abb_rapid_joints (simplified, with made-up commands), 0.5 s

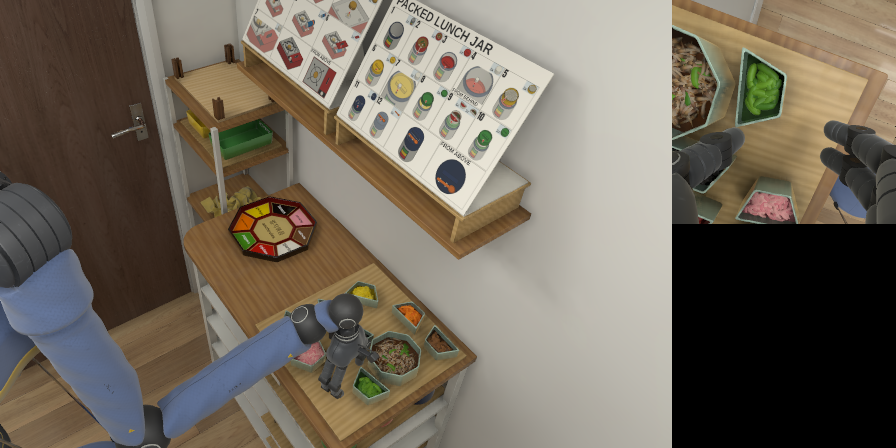R joints -2 11 36 112 23 -114 132, 471 -661 97, 5 -5 -100, -99 16 -5, 80, tips 0 -52 177, 15 50 178, -15 50 178. Torso joints 931. Base. Camera -258 -966 1369, 65 32 -69, 48 -88 4
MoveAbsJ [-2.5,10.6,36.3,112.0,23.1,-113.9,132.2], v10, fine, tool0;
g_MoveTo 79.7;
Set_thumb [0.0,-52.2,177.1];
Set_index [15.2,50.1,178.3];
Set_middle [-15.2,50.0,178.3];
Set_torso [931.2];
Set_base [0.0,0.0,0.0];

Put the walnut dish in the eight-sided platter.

MoveAbsJ [2.4,8.5,40.0,109.9,13.3,-106.4,102.6], v150, fine, tool0;
g_MoveTo 58.5;
Set_thumb [0.0,-41.7,175.6];
Set_index [15.2,41.6,177.8];
Set_middle [-15.2,41.4,177.8];
Set_base [0.0,0.1,0.0];
